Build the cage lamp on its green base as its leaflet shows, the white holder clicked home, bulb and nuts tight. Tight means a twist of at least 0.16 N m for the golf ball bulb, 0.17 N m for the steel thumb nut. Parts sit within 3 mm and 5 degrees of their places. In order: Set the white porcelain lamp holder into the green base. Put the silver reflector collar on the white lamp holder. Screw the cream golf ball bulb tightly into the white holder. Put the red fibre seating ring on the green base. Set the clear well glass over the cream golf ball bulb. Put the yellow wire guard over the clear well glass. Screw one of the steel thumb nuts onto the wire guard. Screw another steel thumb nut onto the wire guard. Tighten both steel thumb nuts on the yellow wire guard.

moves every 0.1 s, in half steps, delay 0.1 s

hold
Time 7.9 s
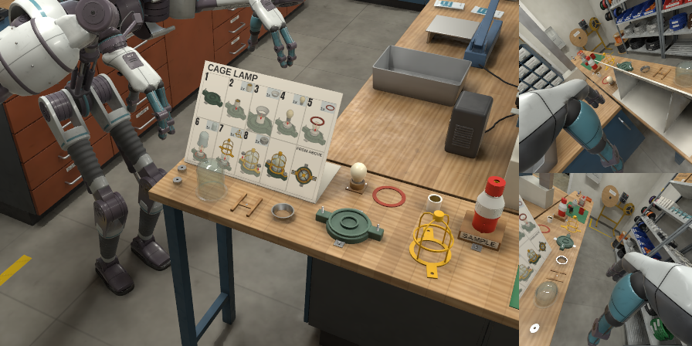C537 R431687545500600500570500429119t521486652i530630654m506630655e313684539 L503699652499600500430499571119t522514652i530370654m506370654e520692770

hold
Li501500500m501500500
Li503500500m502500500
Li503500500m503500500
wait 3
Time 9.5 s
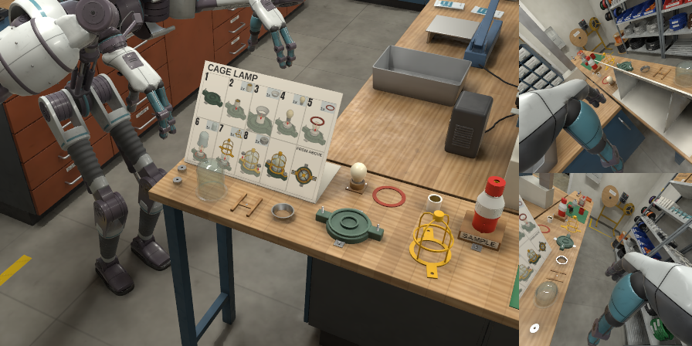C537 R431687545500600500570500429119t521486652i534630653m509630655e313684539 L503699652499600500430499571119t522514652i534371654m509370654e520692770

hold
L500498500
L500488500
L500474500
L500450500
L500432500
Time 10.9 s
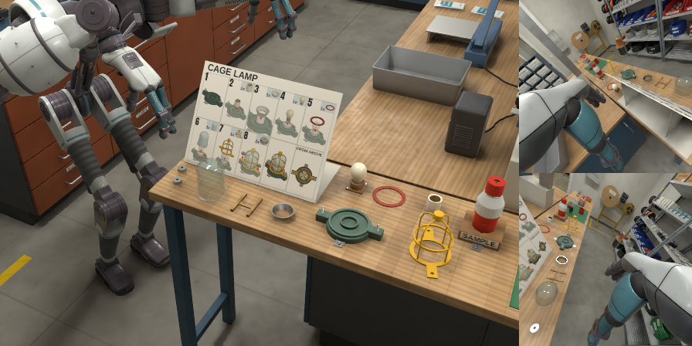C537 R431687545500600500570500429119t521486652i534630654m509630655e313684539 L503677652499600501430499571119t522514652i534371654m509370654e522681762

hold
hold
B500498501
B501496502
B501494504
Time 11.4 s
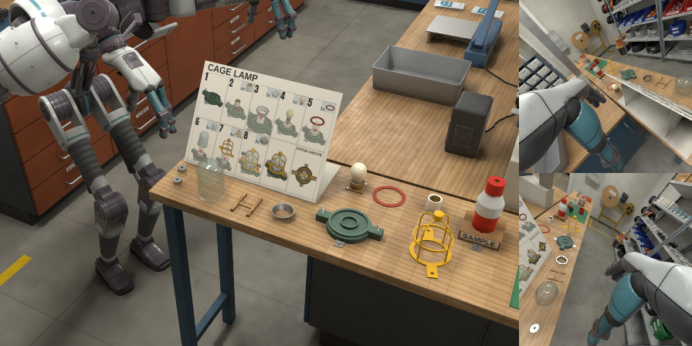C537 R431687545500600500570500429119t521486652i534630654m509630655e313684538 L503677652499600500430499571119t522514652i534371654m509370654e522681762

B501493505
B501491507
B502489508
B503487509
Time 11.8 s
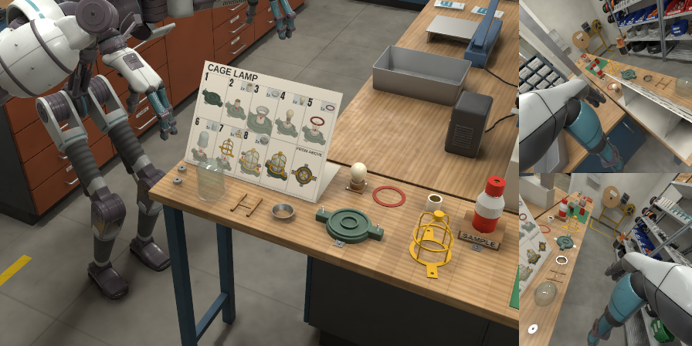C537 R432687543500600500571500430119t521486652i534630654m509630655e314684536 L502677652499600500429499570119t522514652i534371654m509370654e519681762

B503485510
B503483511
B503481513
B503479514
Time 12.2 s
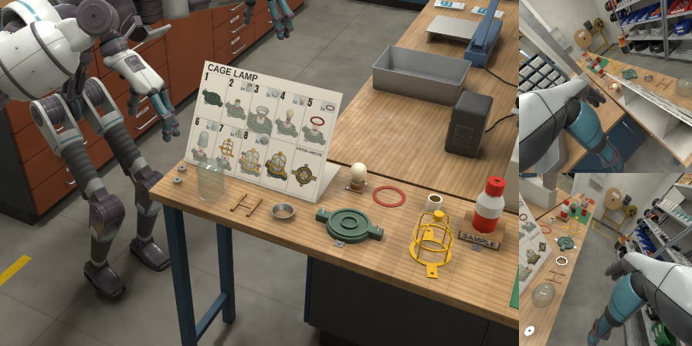C537 R433687541500600500573500432119t521486652i534630654m509630655e315684530 L500677651499600500427499568119t522514652i534371654m509370654e514681762

B504477515
B504476516
B505475517
B505473518
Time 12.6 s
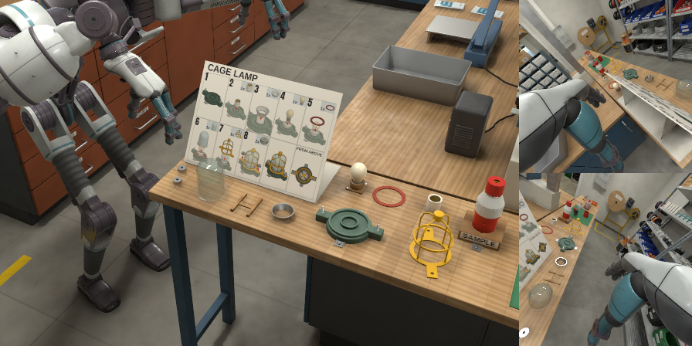C537 R435687537500600500576500435119t521486652i534630654m509630655e317684521 L497677650499600500424499565119t522514652i534371654m509370654e507681761

B505471520
B505470521
B506469522
B506467522
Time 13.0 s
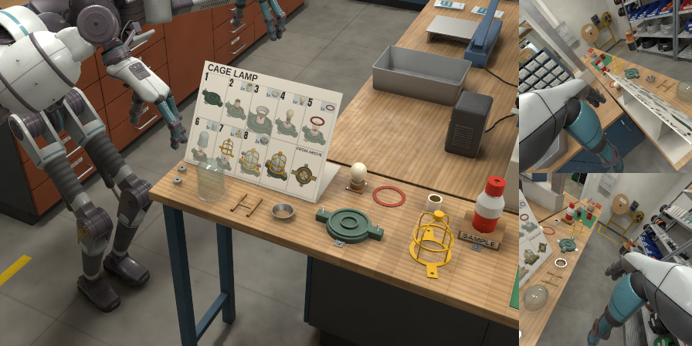C537 R438687532500600500579500439119t521486652i534630654m509630655e321684509 L493677648499600500421499561119t522514652i534371654m509370654e497681760

B507466523
B507465524
B507464524
B507462525
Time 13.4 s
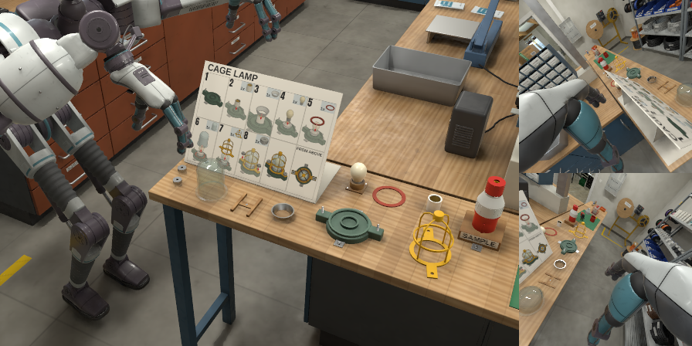C537 R441687526500600500583500444119t521486652i534630654m509630655e326684496 L489677646499600500417499556119t522514652i534371654m509370654e486681757

B507461526
B507461527
B507460527
B508459528
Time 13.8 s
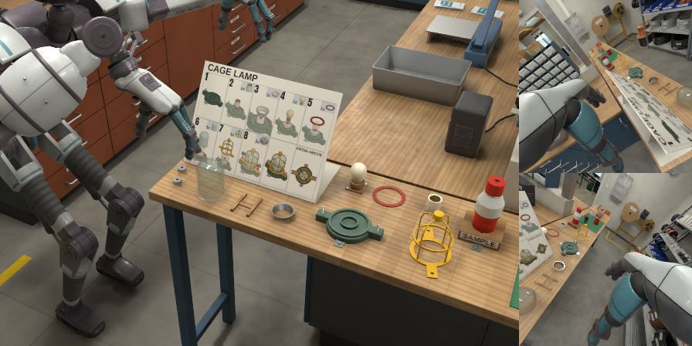C537 R445687520500600500587500450119t521486652i534630654m509630655e333684482 L484677643499600500413499549119t522514652i534371654m509370654e473681754

B508458529
B508458529
B508458529
B509457529
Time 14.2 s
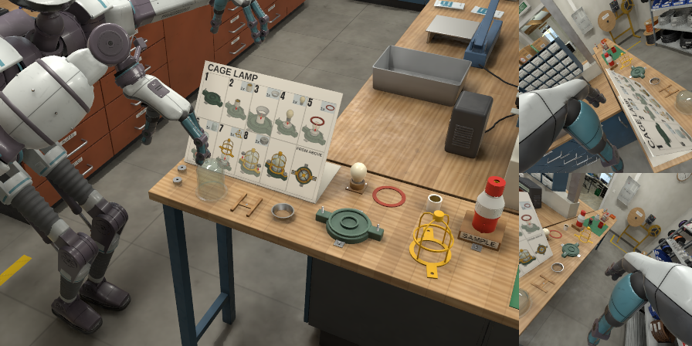C537 R451687514500600500591500457119t521486652i534630654m509630655e342684467 L480677639499600500409499542119t522514652i534371654m509370654e459681749

B509456529
B508456529
B508456530
B508457530
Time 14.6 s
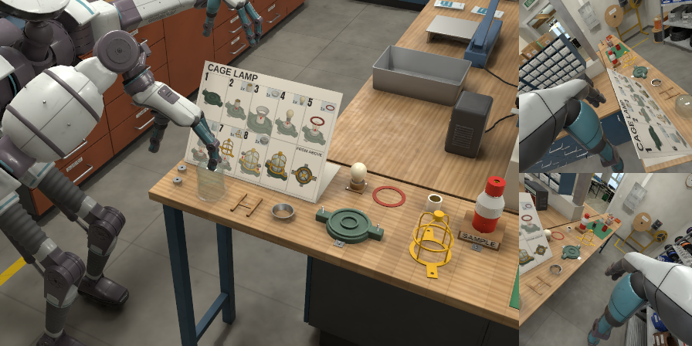C537 R457687507500600500594500465119t521486652i534630654m509630655e352684451 L475677635499600500406499535119t522514652i534371654m509370654e446681743

B509457530
B508457530
B508456530
B508456529
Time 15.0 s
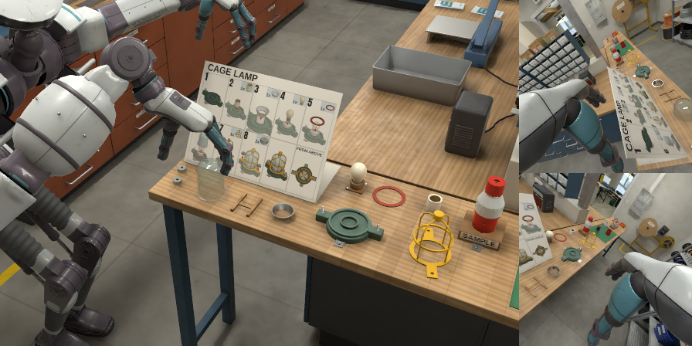C537 R463687502500600500596500473119t521486652i534630654m509630655e364684437 L471677631499600500404499527119t522514652i534371654m509370654e433681736

B509457529
B508458529
B508458528
B508459528
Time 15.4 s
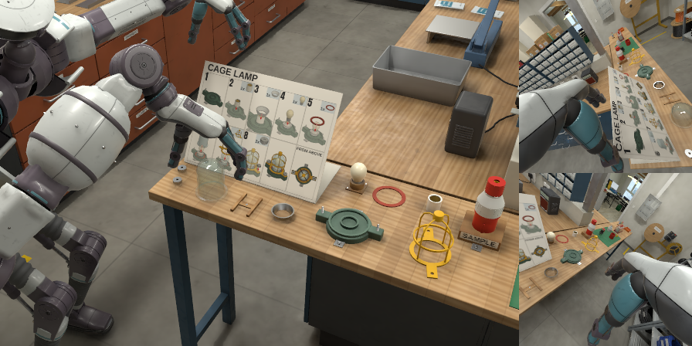C537 R470687497500600500598500481119t521486652i534630654m509630655e376684424 L467676625499600500402499518119t522514652i534371654m509370654e420681727

B508460527
B507460527
B507461526
B507462526
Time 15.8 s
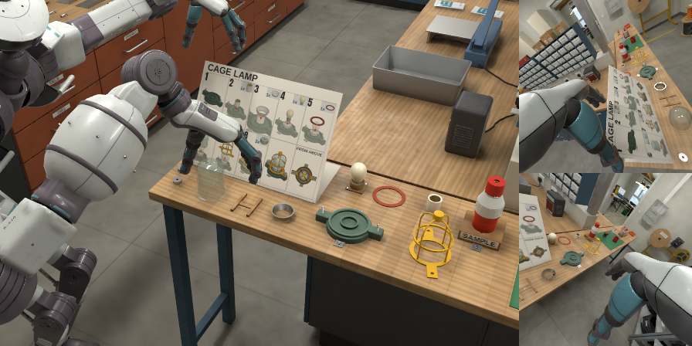C537 R477687492500600500599500489119t521486652i534630654m509630655e389684413 L464677621499600500401499511119t522514652i534371654m509370654e410681718

B507463525
B507464524
B507466524
B506467523
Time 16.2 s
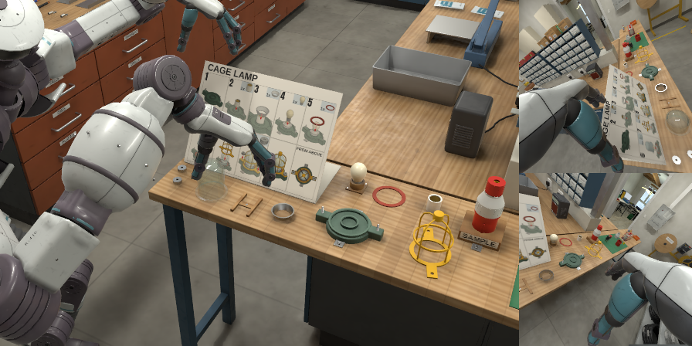C537 R484687489500600500600500496119t521486652i534630654m509630655e402684403 L462677616499600500400499504119t522514652i534371654m509370654e400681709

B506468522
B505469520
B505471520
B505472519
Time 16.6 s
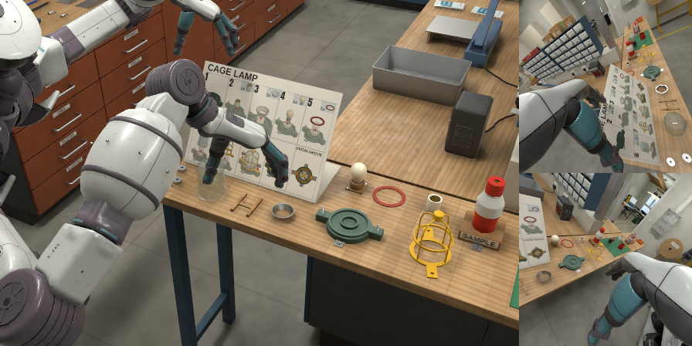C537 R489687487500600500600500502119t521486652i534630654m509630655e413684396 L460677612499600500400499497119t522514652i534371654m509370654e392681701

B505474518
B504476516
B504477515
B504479514
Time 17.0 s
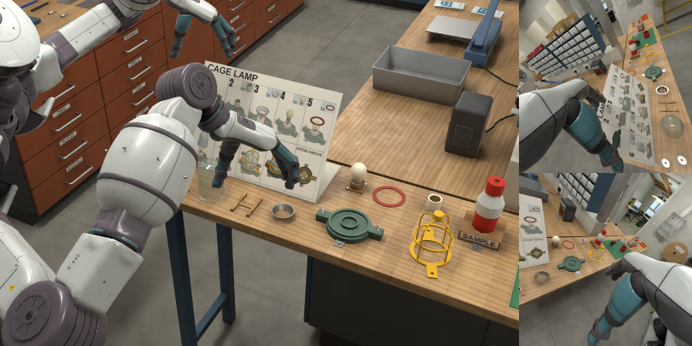C537 R494687485500600500600500507119t521486652i534630654m509630655e423684390 L458677608499600500400499492119t522514652i534371654m509370654e387681694

B504480514
B503482512
B503484511
B502487509
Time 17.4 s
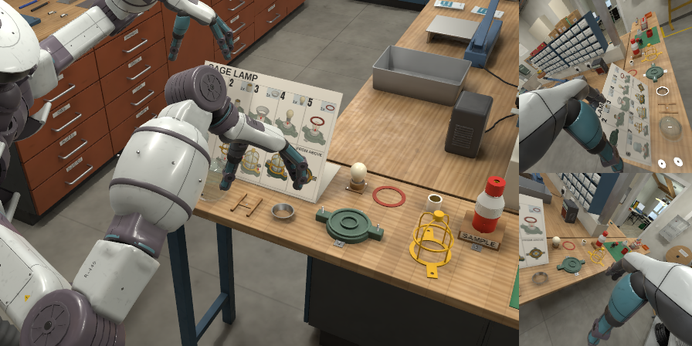C537 R498687484500600500599500511119t521486652i534630654m509630655e430684386 L457677606499600500401499488119t522514652i534371654m509370654e382681689

B502488508
B502490507
B501492506
B501494504
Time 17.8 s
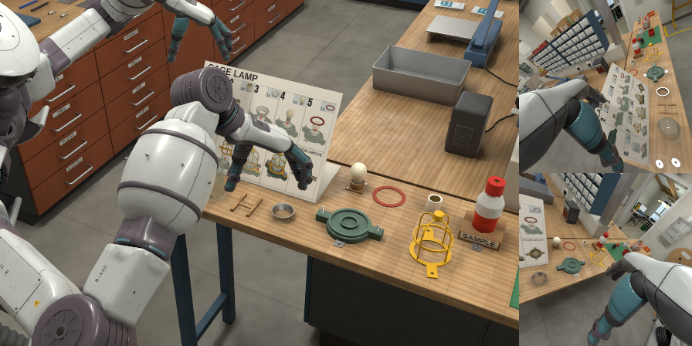C537 R501687483500600500599500514119t521486652i534630654m509630655e435684384 L457677604499600499401499486119t522514652i534371654m509370654e380681685

B501495503
hold
hold
B500499501
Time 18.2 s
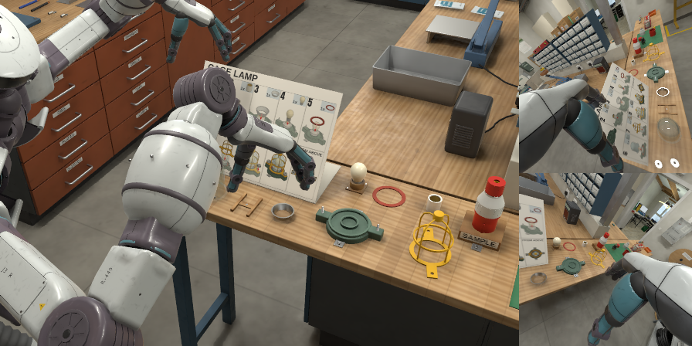C537 R502687483500600500599500515119t521486652i534630654m509630655e437684383 L457677603499600500401499485119t522514652i534371654m509370654e379681684

B500497502
B501494504
B501492505
B502490507
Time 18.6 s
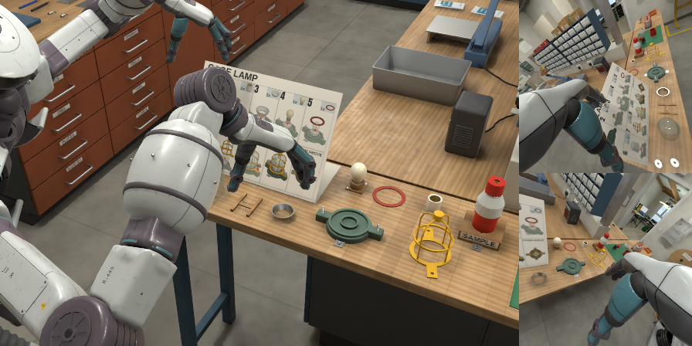C537 R502687483500600500599500515119t521486652i534630654m509630655e438684383 L456677604499600499401499485119t522514652i534371654m509370654e378681683

B502489508
B502487509
B502485510
B503483511
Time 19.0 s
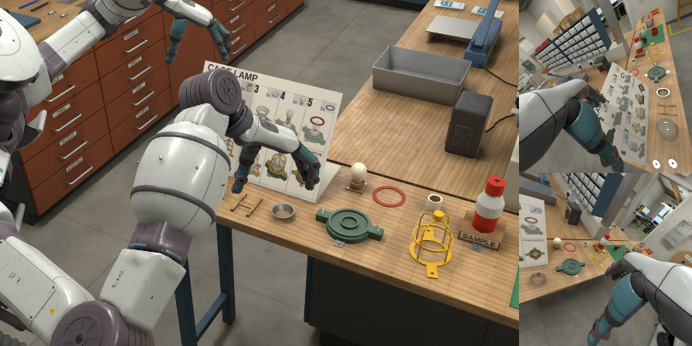C537 R504687482500600500599500517119t521486652i534630654m509630655e442684381 L456677602499600499402499483119t522514652i534371654m509370654e376681680

B503481513
B504480514
B504478515
B504476516
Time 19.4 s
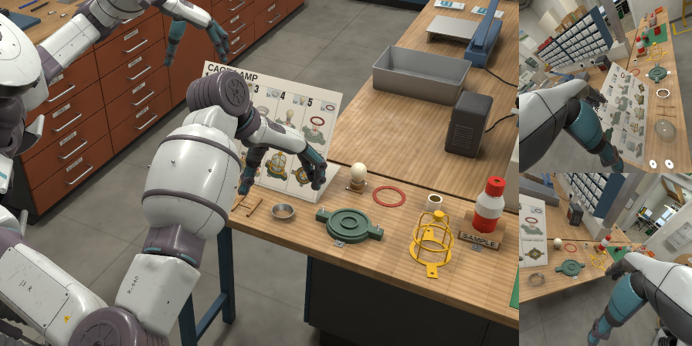C537 R508687482500600500598500521119t521486652i534630654m509630655e449684378 L455677599499600499402499479119t522514652i534371654m509370654e373681675

B504474517
B505473518
B505472519
B505471521
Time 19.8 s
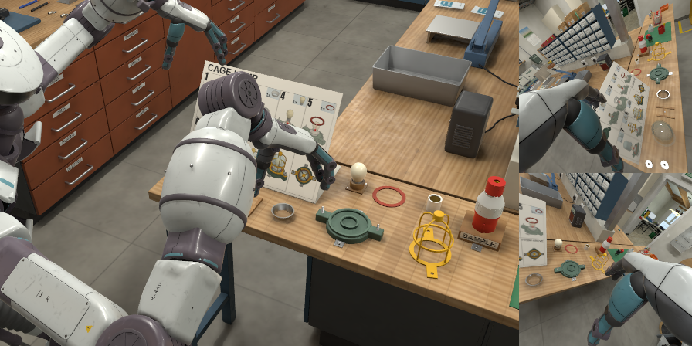C537 R512687481500600500597500525119t521486652i534630654m509630655e459684375 L454677596499600499403499475119t522514652i534371654m509370654e369681667

B506469522
B506467522
B506466523
B506465524
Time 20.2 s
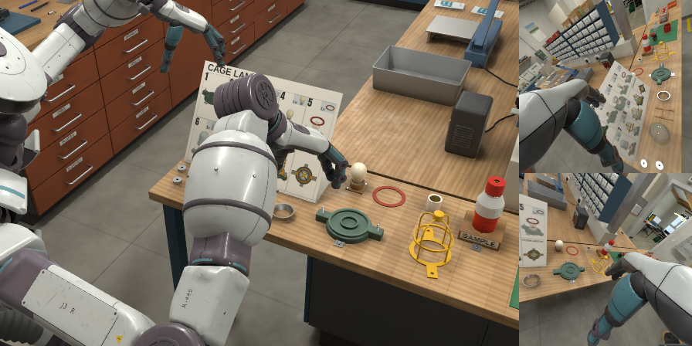C537 R518687480500600500595500531119t521486652i534630654m509630655e471684371 L454677592499600499405499469119t522514652i534371654m509370654e364681658

B507464525
B507463525
B507462526
B507461527
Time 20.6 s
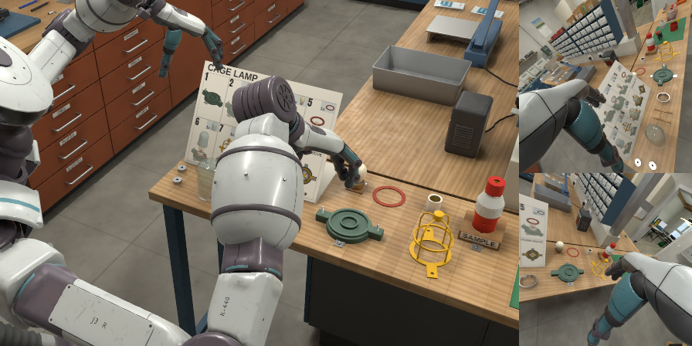C537 R525687480500600500593500537119t521486652i534630654m509630655e486684368 L453677586499600499407499462119t522514652i534371654m509370654e359681646

B508460528
B508459528
B508458528
B507458529
